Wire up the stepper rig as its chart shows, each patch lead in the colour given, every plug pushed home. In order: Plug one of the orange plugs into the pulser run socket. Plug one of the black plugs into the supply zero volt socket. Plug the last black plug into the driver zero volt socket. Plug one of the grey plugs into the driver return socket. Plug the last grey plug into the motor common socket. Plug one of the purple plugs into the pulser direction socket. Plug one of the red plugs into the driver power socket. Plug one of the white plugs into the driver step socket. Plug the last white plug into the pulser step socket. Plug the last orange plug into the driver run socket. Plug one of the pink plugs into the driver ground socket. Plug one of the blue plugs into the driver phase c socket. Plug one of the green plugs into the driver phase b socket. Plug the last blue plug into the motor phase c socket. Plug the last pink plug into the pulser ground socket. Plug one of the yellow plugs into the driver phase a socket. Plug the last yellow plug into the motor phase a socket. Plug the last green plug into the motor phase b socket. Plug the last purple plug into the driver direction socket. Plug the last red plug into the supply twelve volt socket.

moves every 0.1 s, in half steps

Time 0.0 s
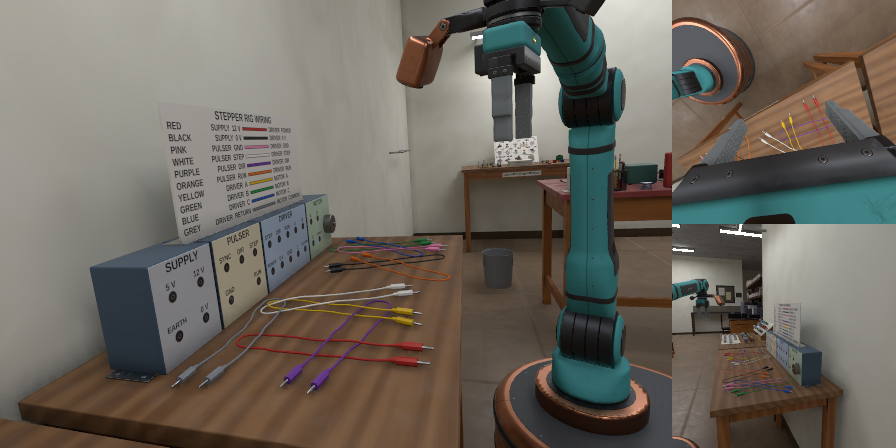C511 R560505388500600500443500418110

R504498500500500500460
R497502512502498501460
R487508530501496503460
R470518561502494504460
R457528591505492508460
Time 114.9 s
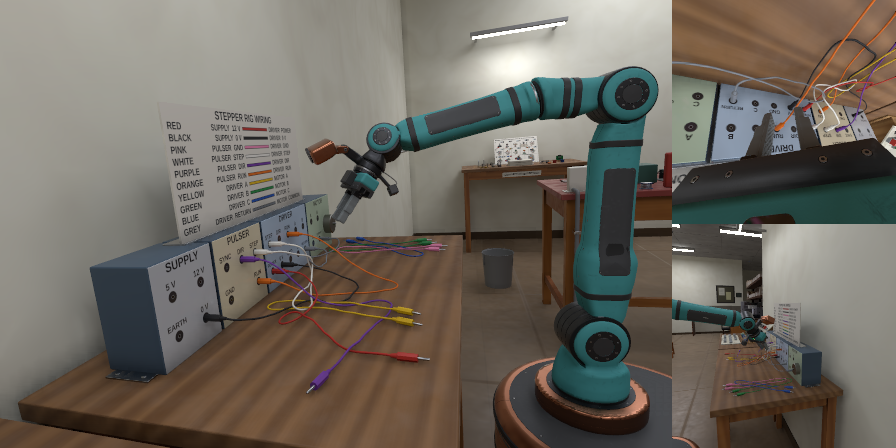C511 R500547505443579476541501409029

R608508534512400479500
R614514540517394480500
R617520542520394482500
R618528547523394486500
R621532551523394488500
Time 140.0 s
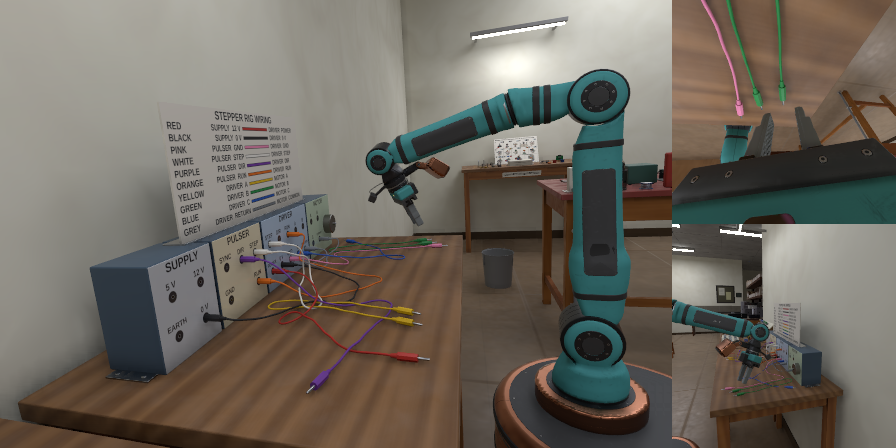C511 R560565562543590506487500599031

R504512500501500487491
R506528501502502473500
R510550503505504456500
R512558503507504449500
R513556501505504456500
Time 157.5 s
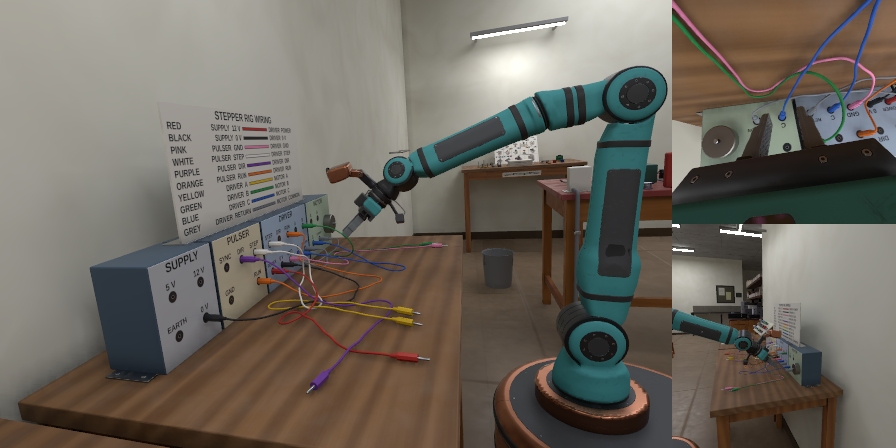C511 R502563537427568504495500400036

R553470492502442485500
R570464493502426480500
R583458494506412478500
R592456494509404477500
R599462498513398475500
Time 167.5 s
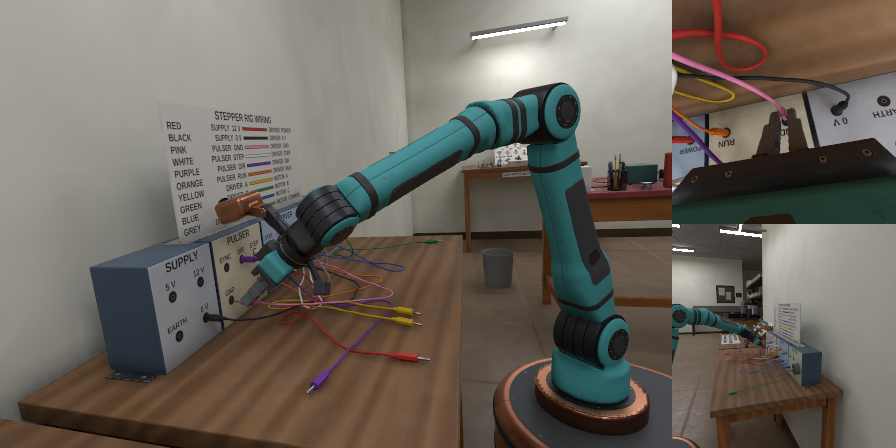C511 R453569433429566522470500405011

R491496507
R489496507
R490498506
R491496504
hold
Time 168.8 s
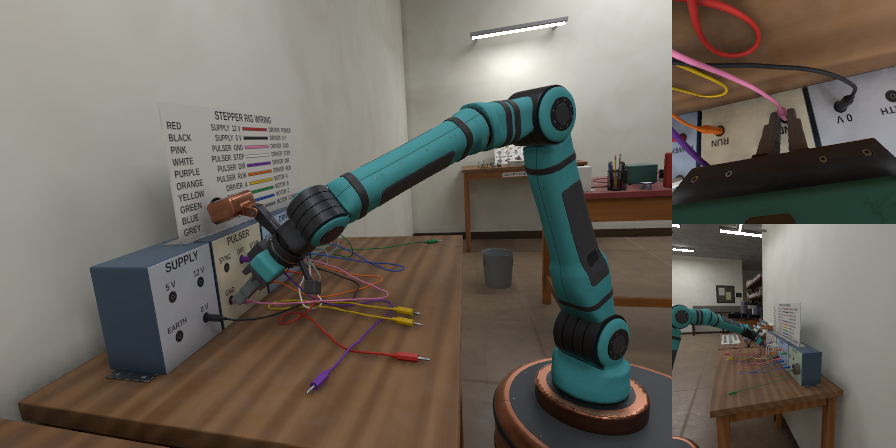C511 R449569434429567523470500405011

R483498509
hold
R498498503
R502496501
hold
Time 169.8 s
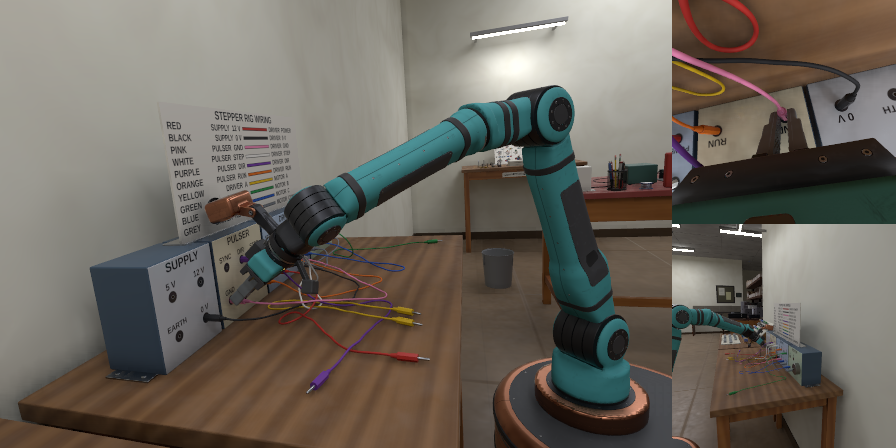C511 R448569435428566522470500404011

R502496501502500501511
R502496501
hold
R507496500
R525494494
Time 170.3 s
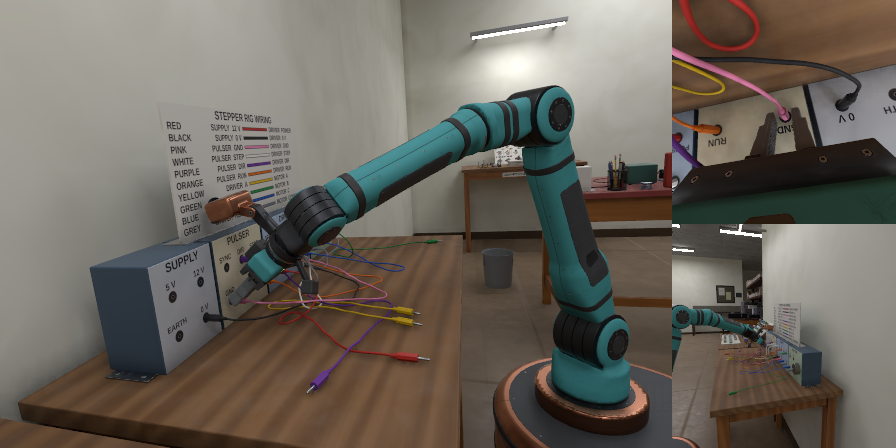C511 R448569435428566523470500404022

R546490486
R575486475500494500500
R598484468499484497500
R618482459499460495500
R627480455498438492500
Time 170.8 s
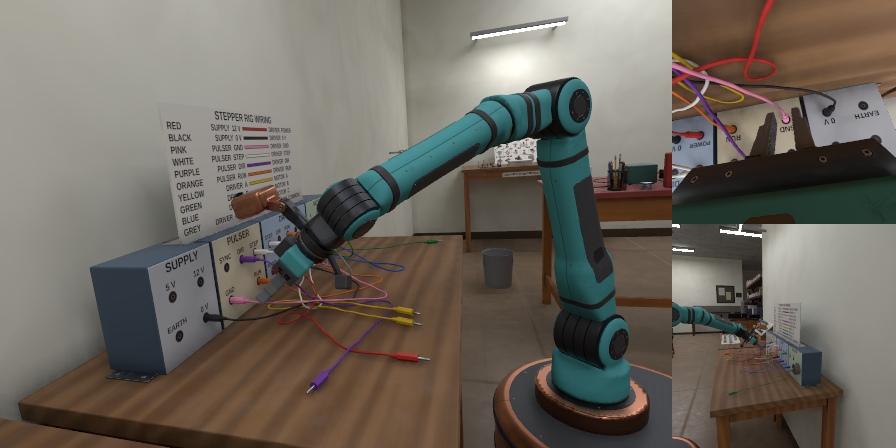C511 R464567429427567516480501402022

R623480454499428490500
R608482460499432490500
R596484464499436490500
R590484466501440491500
R594482468500438493500
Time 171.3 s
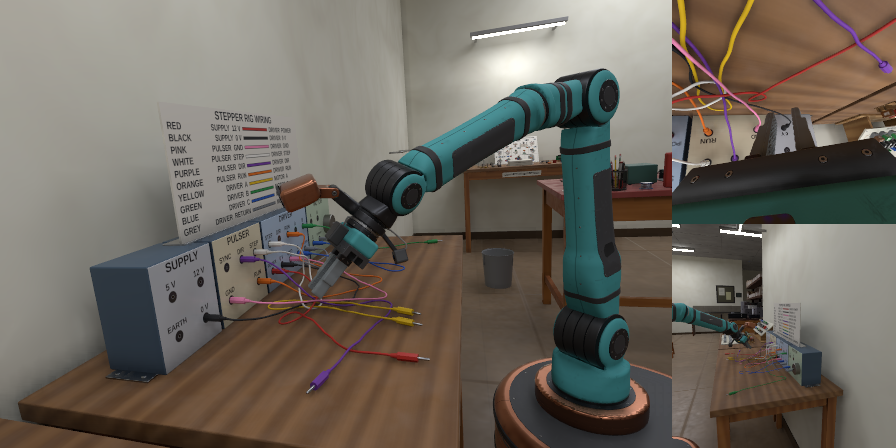C511 R488563421433572480530501405022

R595484470502438492500
R596486471502438492500
R596486471502434492500
R596486471505426491500
R595486473505416491500
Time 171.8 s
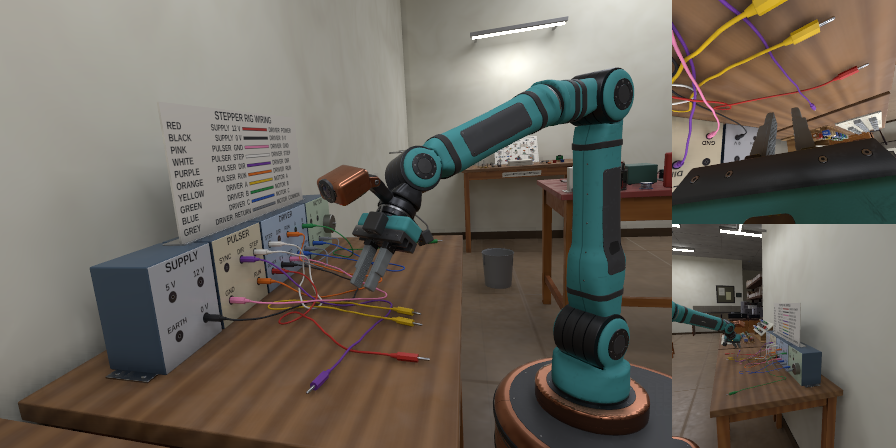C511 R509561415454576454572501430022

R588490478510406492500
R576494485510396492500
R553502497513390494500
R531506507512386496500
R511512516513386498500
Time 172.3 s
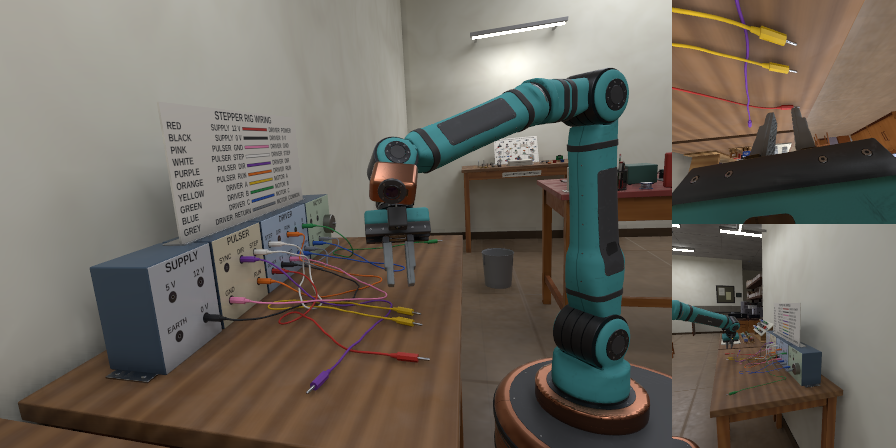C511 R524561412499583444600502501022

R501512522513388498500
R495514525513392501500
R492512525512400503500
R494510522510418503500
R496506519505438503500
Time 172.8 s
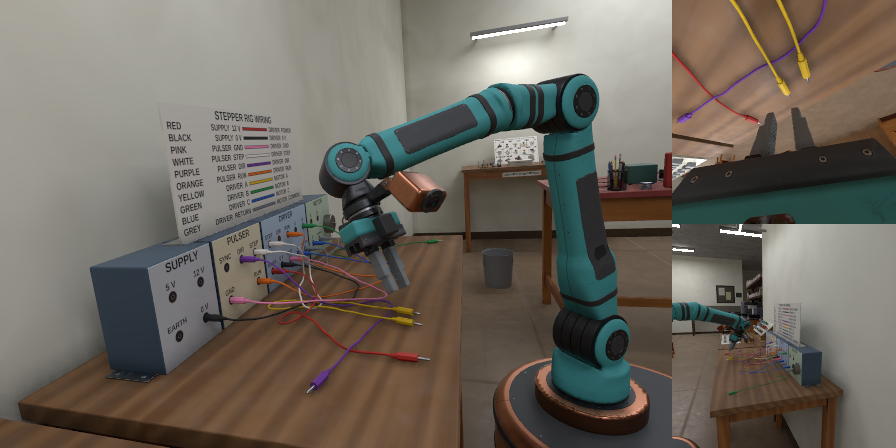C511 R523564417534588466570501572022

R498504511503462502500
hold
R502498501503494499500
R502498501501498498500
hold
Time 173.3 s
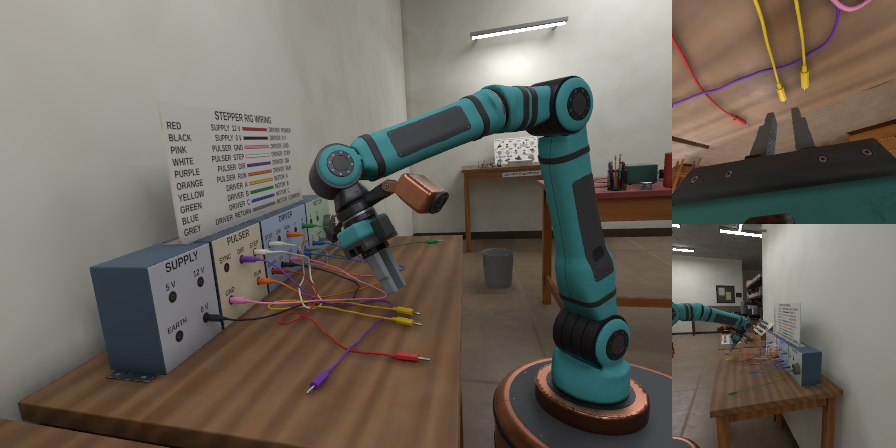C511 R522565418539588474556500583022

hold
hold
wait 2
R508512498492500490500
R513530494485502479500
R517550491475502464500
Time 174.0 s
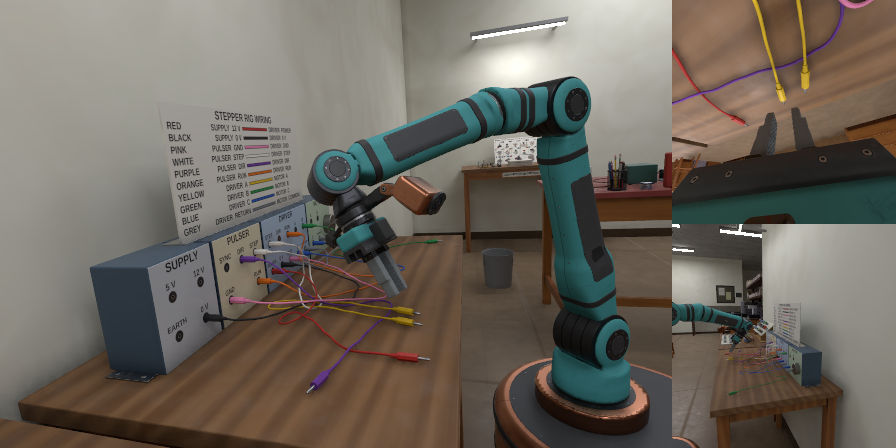C511 R523567418543585470556500583022

R518558490470502456500
R514556492475502464500
R510544494483500478500
R507524500
R506508501498500496478
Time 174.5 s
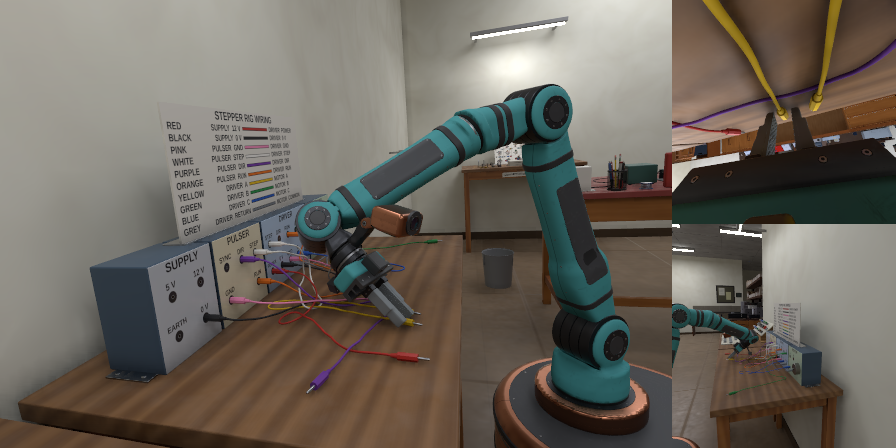C511 R525578416561567458557500582022

hold
R503500499
hold
hold
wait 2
R501482498505504508500
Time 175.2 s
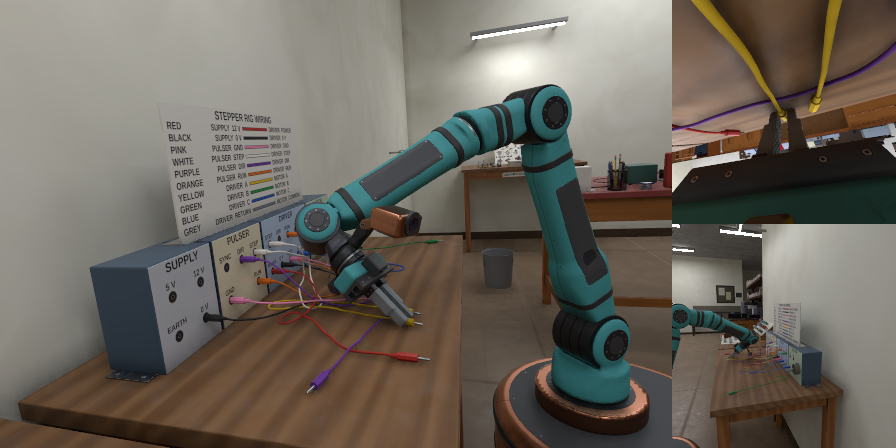C511 R525578416561567457557500582011

R499460497511508516500
R499432502516516524500
R497416512520528526500
R488416539515550518500
R476420567508572510500
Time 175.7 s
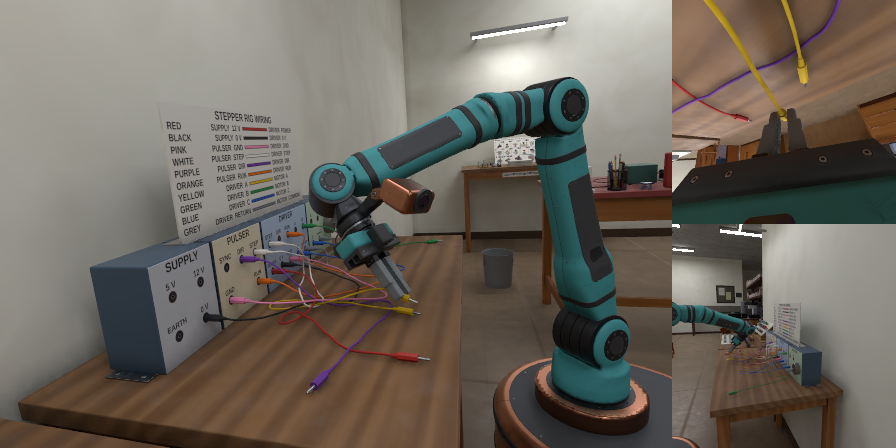C511 R524565418544579457570499571011

R462428594501590503500
R455430603496598500500
R449434609493602500500
R448436611492604502500
R447444613492604502500
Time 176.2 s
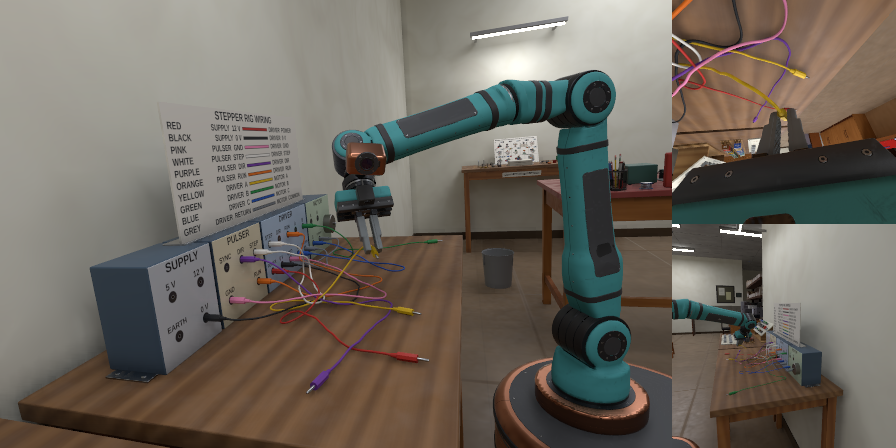C511 R514550440504577437600499505011

R449452616492604505500
R449466621492604505500
R450478626494604506500
R450492631496604507500
R453504630498604508500
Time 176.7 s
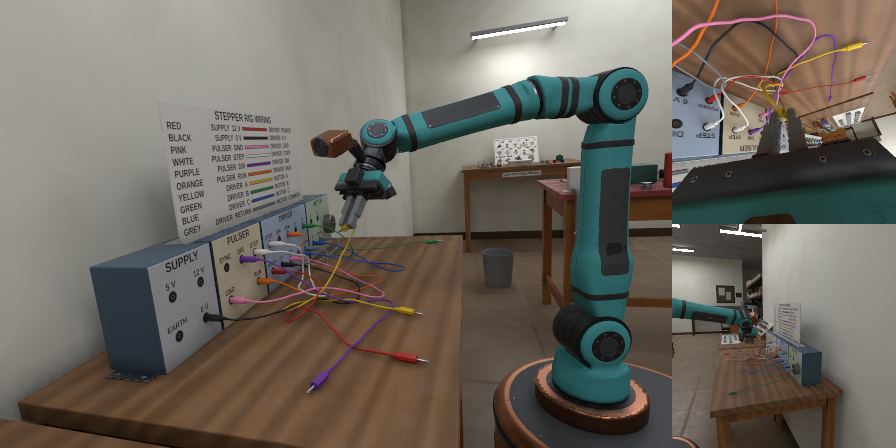C511 R501544467455573449574498432011

R458512622499596509500
R463518613499590509500
R466520603502580508500
R472520593502572508500
R477518586503566507500
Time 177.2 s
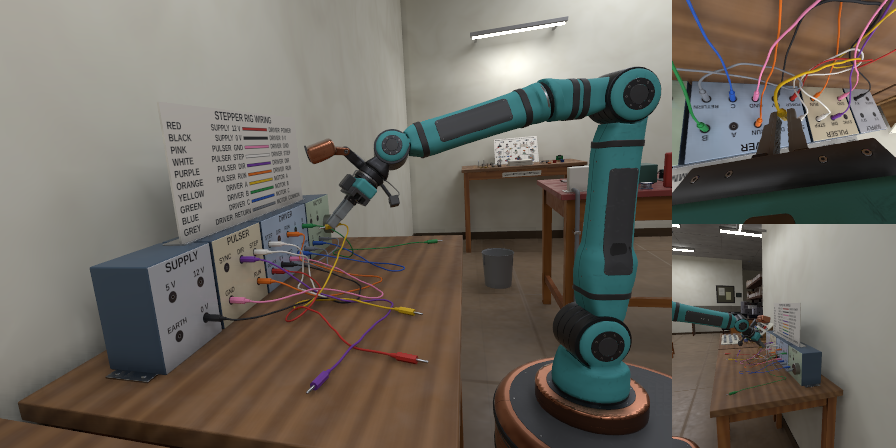C511 R493548492429570488516499401011

R476516583503564507500
R462518587503562507500
R447520585503556507500
R440518565502538504500
R445514542
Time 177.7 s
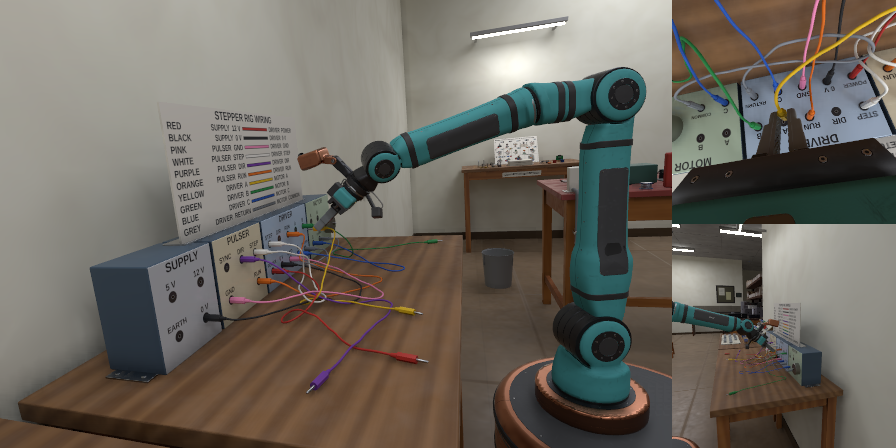C511 R483552510428567520473499404011

R465506519
R485500510
hold
R502498501
hold
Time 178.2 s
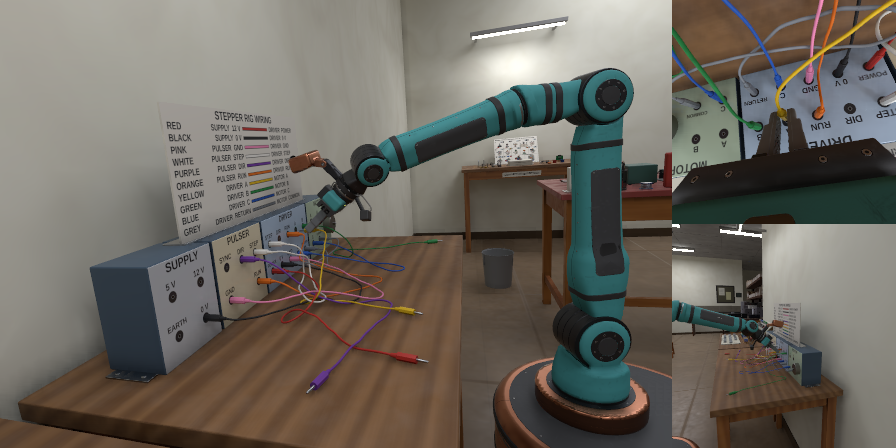C511 R478553512429566522471500404011

hold
hold
hold
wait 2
R501494503501502503500
R498492503
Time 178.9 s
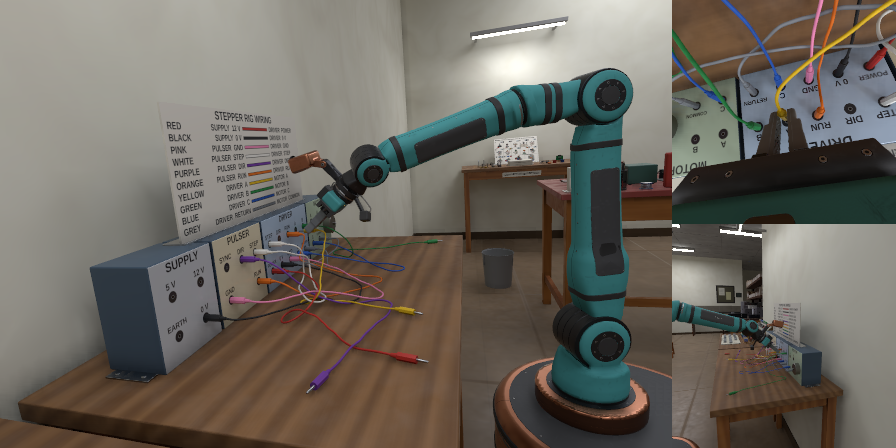C511 R478553512428566523470500405011

R495492504501502503500
R491494504
R490496506
R490498506
R492496505
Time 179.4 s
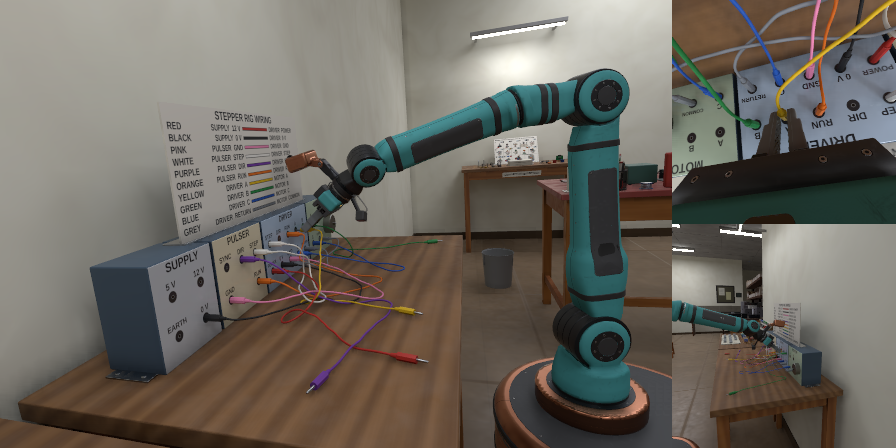C511 R476552513428565523470500405011

hold
R499498502
hold
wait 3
R493498503
R485498505
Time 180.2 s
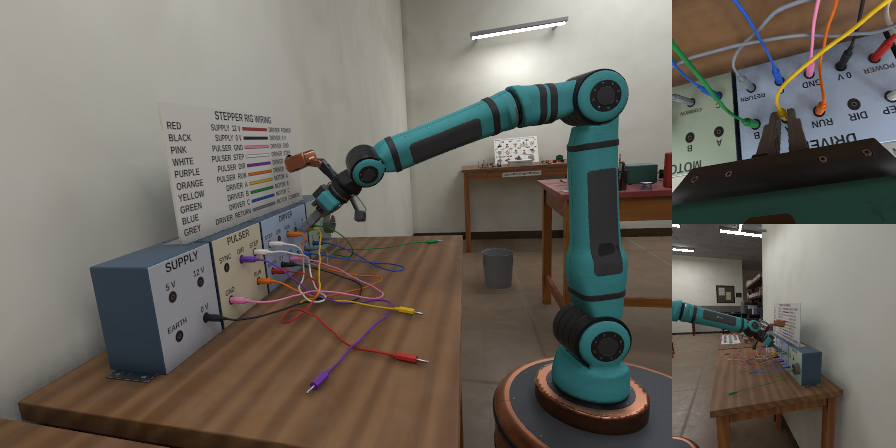C511 R475552513428565523470500405011

R479496508
R479496508
R484496507
R490496506
R498496503
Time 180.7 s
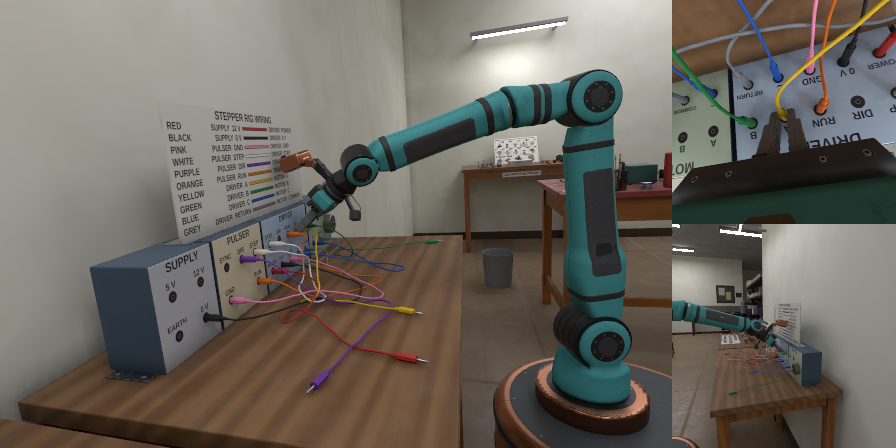C511 R472552514429566523470500405011

R503496502
R504496500
hold
hold
hold
R503496502502500501514
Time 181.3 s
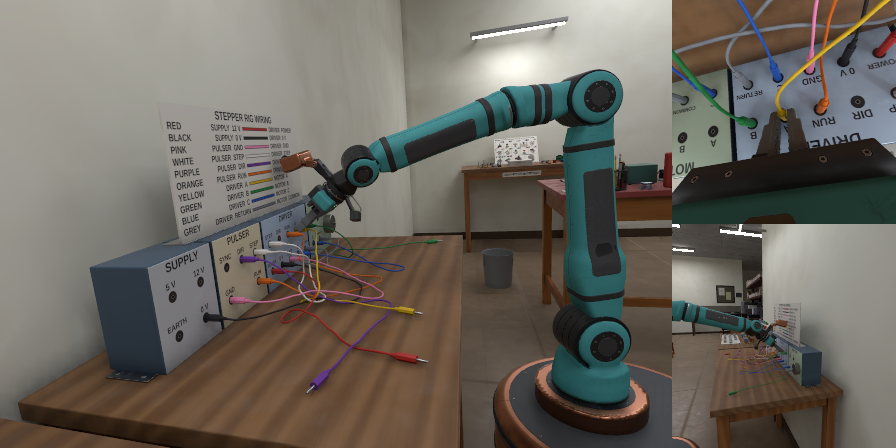C511 R472552514428566523470500405011

R503496502502500501511
hold
hold
R514492497
R529480490
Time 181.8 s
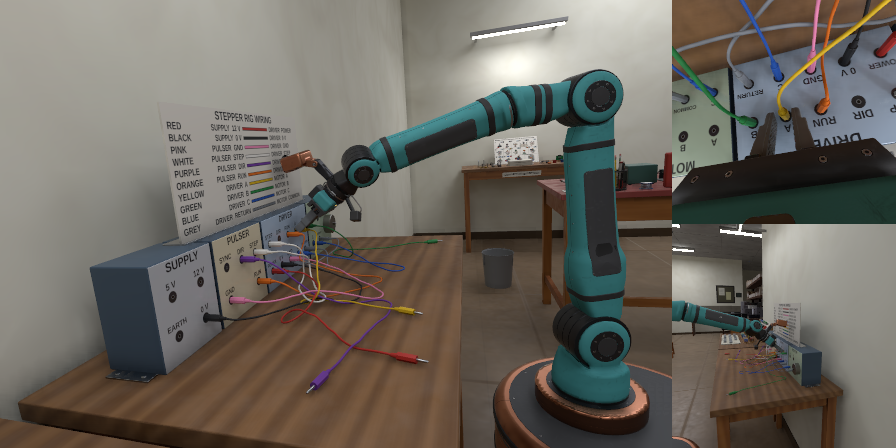C511 R472552514428565523470501405022

R549468476498492499500
R563464456499476497500
R561470441499458495500
R549482434500448493500
R536494433498442492500
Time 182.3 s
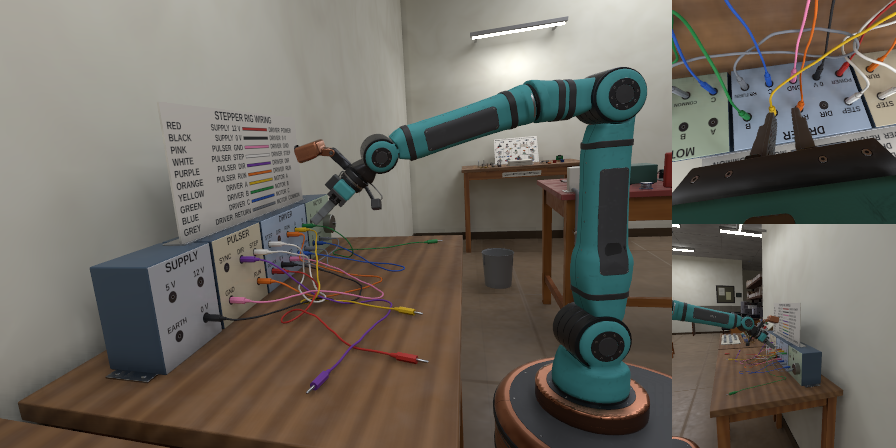C511 R484546505427567508490501401022

R529498431498438492500
R531498428498432492500
R534498423501426491500
R539498416502420492500
R544500403503408490500
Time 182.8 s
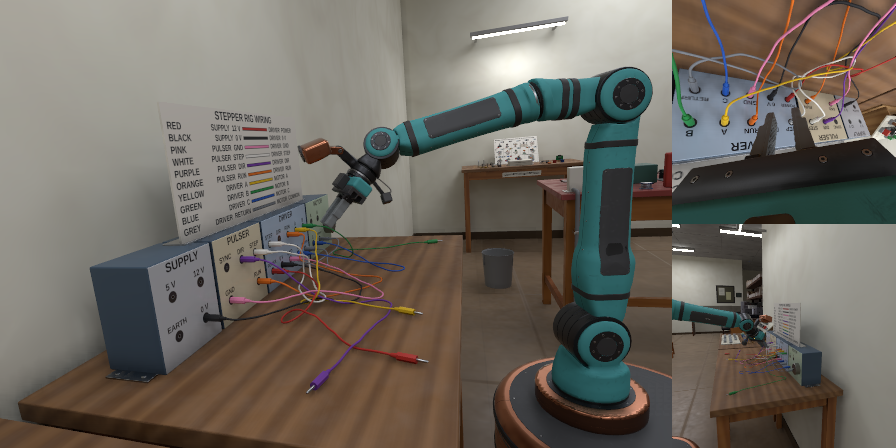C511 R491547489437572473541501409022

R550504390504396489500
R554510383507388488500
R557518385508386491500
R560522391510386492500
R562528397511386493500
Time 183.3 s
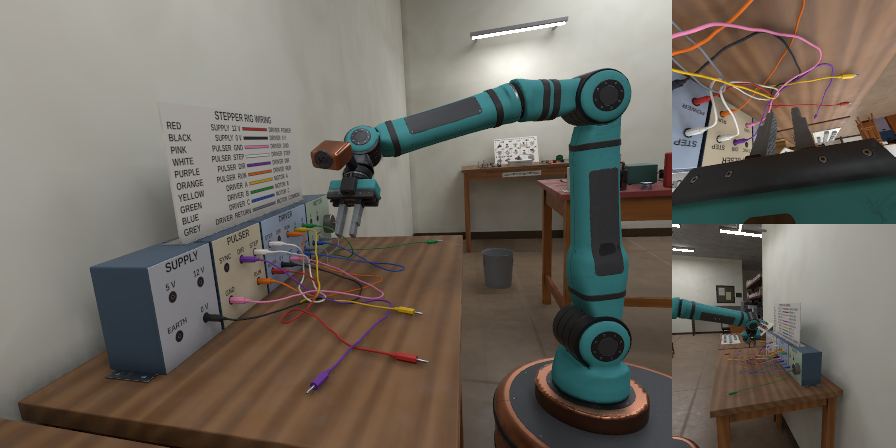C511 R503550464479579442595502468022

R562532400512386496500
R559538400513386498500
R558540402512388500500
R554540406512390503500
R551538411511394504500
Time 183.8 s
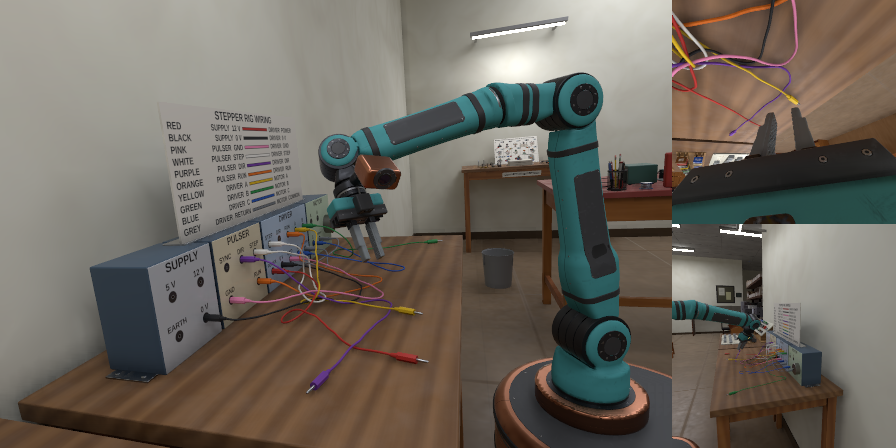C511 R516558442526585455586501551022

R544534422510404503500
R535526437507422504500
R526518457503444502500
R514510476502468501500
R509504489
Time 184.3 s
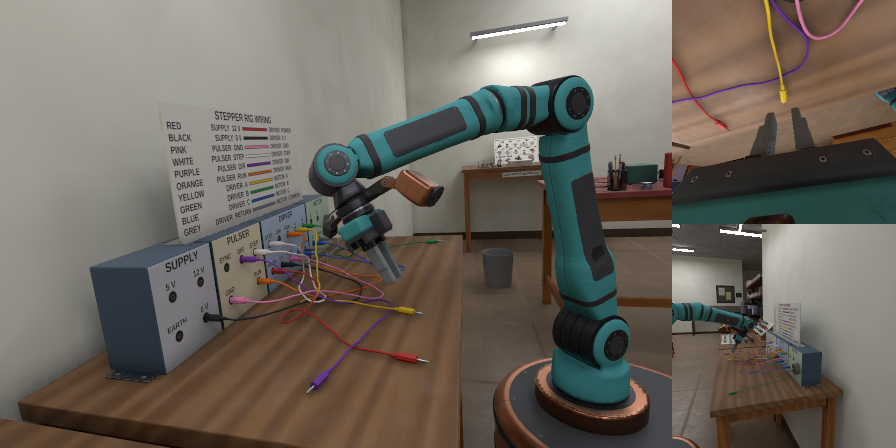C511 R523564429542588478546500589022

hold
R503498499500500500500
hold
hold
hold
R508512498494506490500
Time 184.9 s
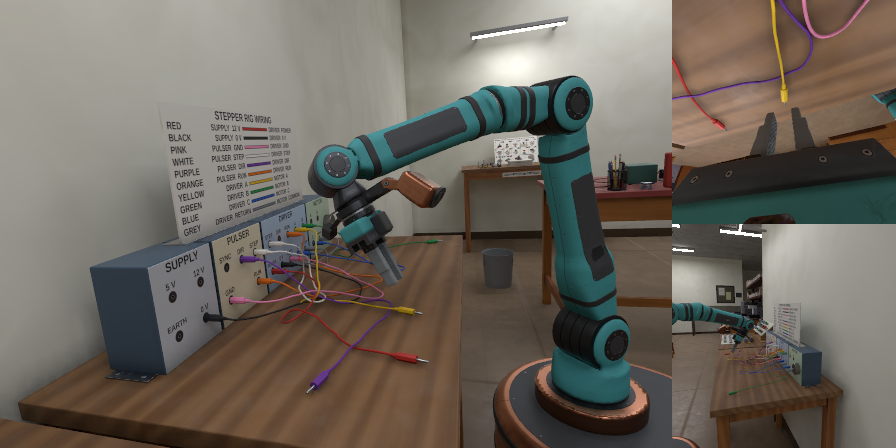C511 R523565429542588479545500590022

R516528496487512478500
R522548494478520463500
R525556494473524456500
R522554494476522462500
R515544495484514476500
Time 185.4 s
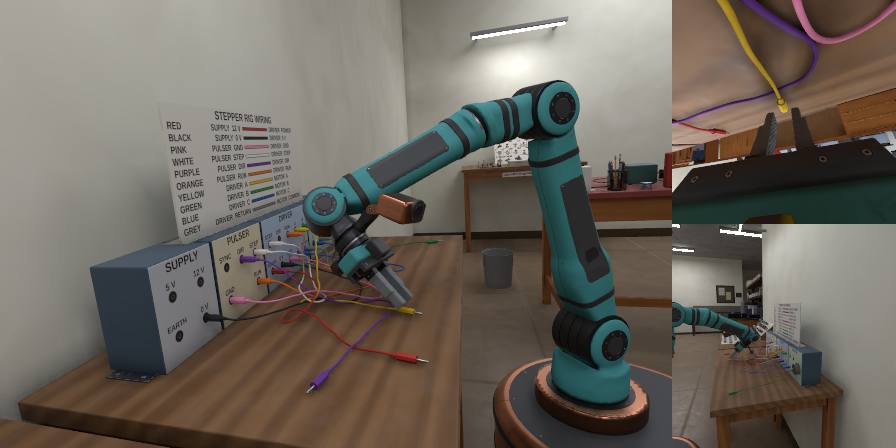C511 R527576428559570459557500582022

R509526496
R505510499498502496478
hold
hold
hold
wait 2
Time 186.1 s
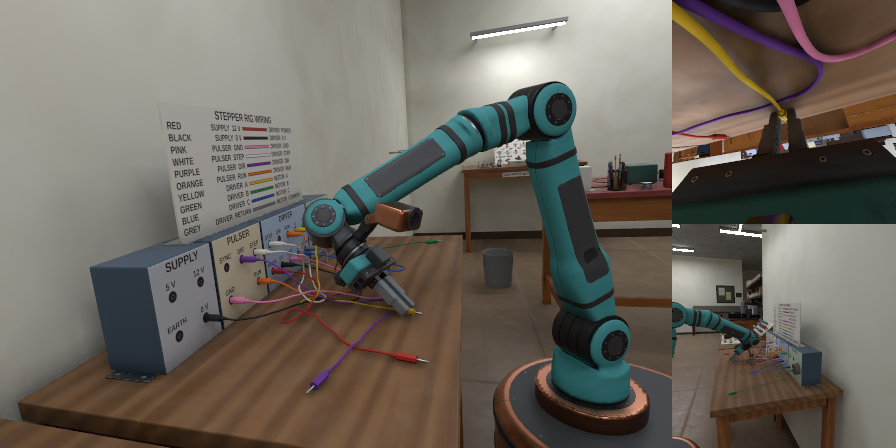C511 R528578427560567456559500581011

R503480499505504508500
R502462501510508515500
R501434505517516522500
R497422517521526524500
R489418545518548517500
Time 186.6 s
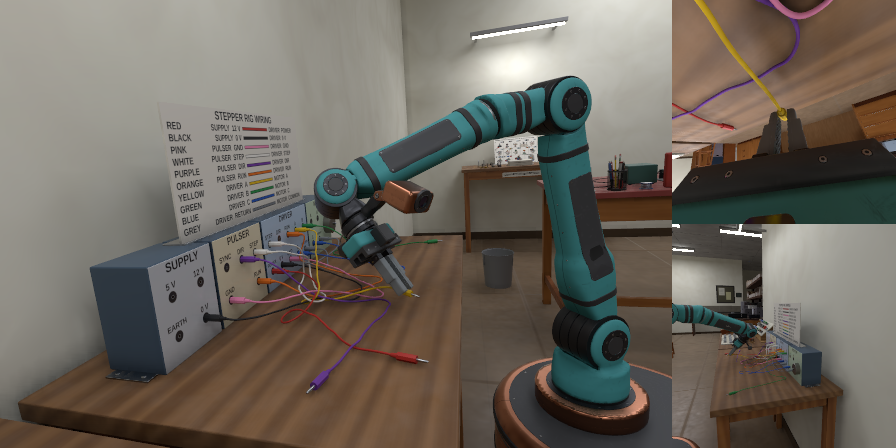C511 R527567429546578458568499573011

R482422578510568511500
R473428607501588503500
R467432622496596500500
R462438634493602500500
R460440641492602502500
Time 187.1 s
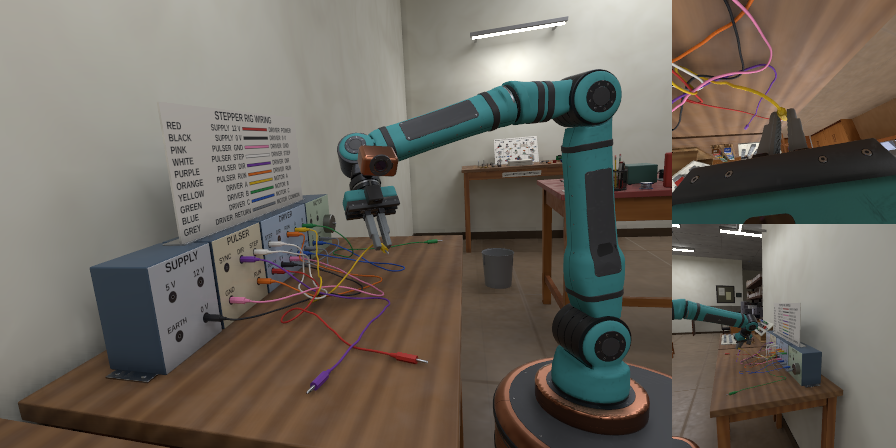C511 R520552453509578438599499513011

R459444643493604503500
R456450644493604503500
R454466643495604504500
R453480644494604506500
R454496647496604507500
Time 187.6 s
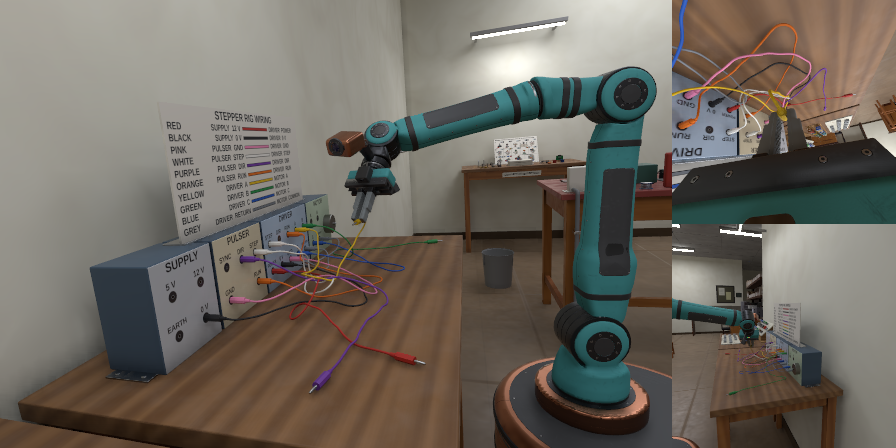C511 R509544485460574446579499439011

R457508649498606508500
R460516653500606507500
R463520652502604508500
R469520642502594508500
R475520627502584508500
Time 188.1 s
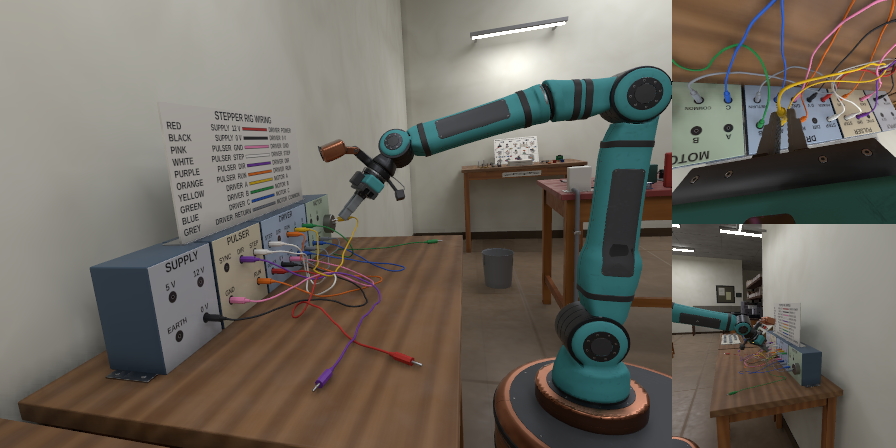C511 R500548518430571489514499401011

R477520617503576507500
R462522610503568507500
R449522598504556505500
R442520570503536502500
R449514542
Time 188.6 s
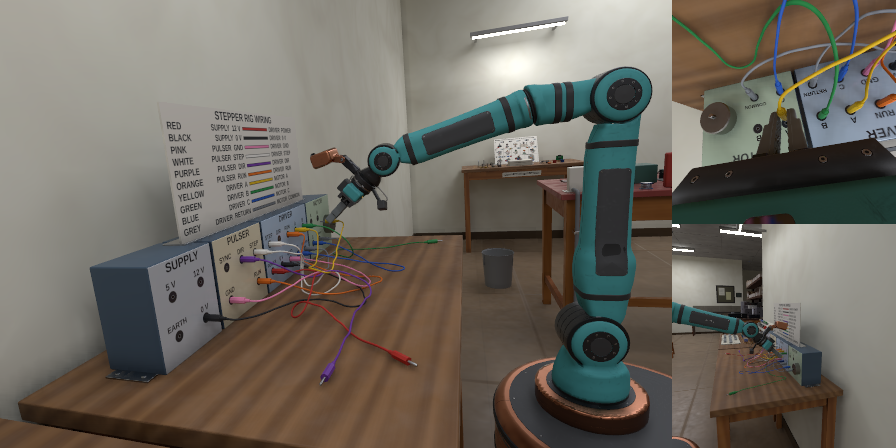C511 R490553539430568520472499404011

R468506518
R486500508502502501500
hold
hold
hold
hold
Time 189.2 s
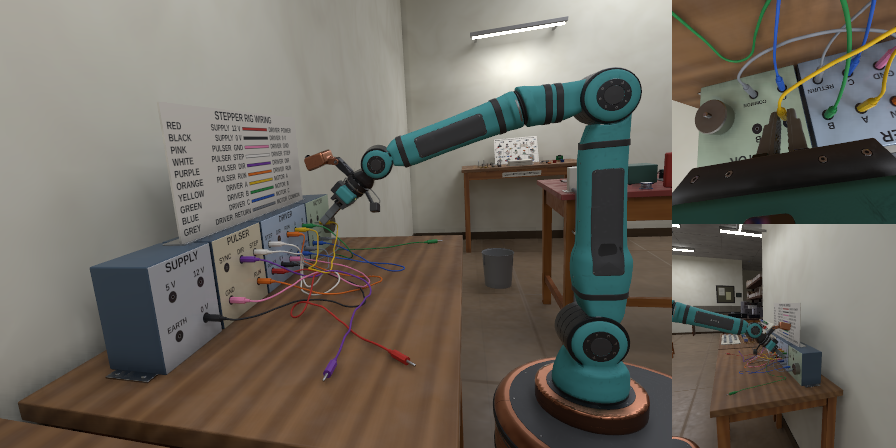C511 R487553540430568522470500405011

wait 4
R498492499501500503500
R496488500
R491490499
R489494503
R488496504
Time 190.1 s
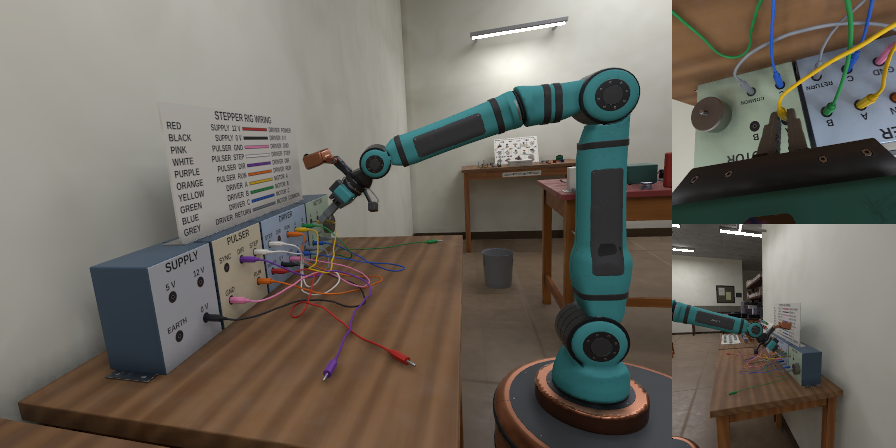C511 R485552540430567522470500405011

R488496504
hold
R496496500
hold
hold
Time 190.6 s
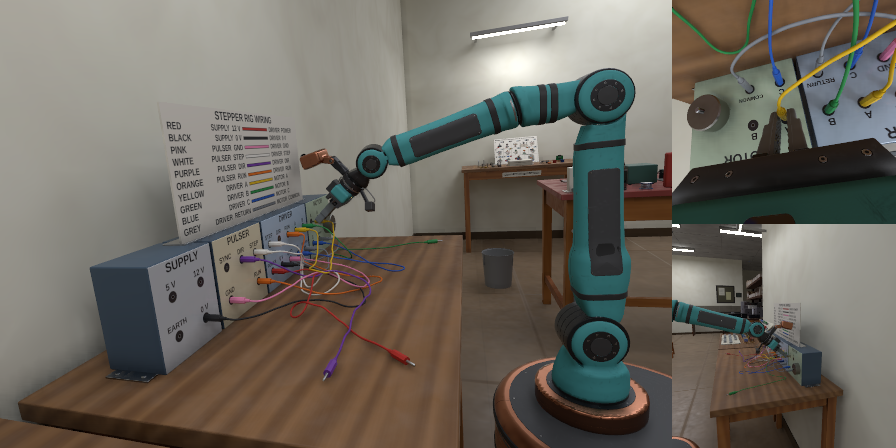C511 R484552541430568522470500405011

R492496502
R484496504
R477496507
R478496506501500503500
R482496503
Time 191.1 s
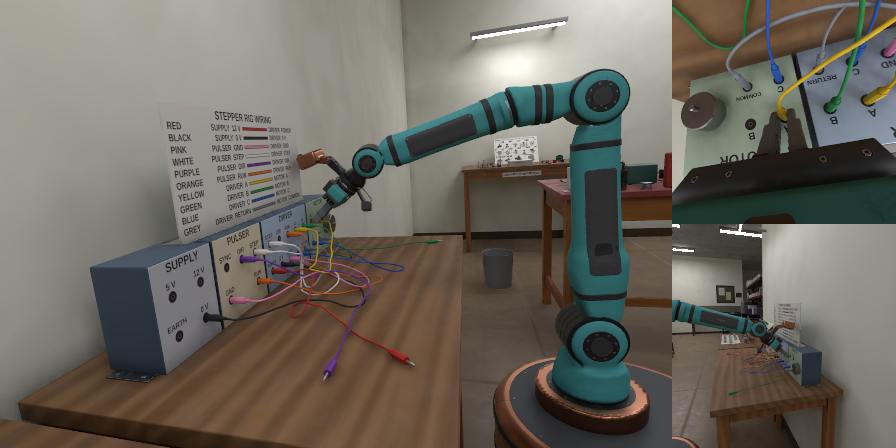C511 R481552542430568522470500405011

hold
R498496499
R503496499
R504496498
hold
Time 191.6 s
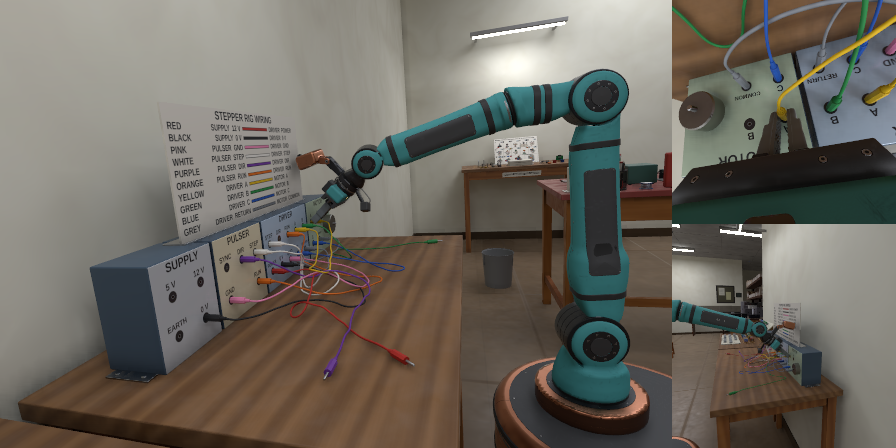C511 R481552542430567523469500405011

hold
hold
R504496498500498500514
R504496498500498500511
hold
